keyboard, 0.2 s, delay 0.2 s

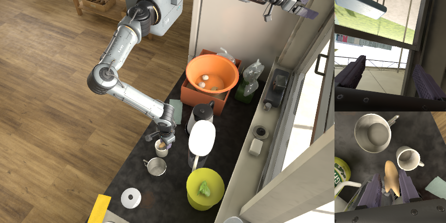R -13 1097 555, 0 100 0, -59 -1 81, 36. L 556 531 863, 95 32 -4, 4 0 100, 94. Camera 1326, 0 82 57, 100 0 0

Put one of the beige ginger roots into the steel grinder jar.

R> a18 f31 s27 x10
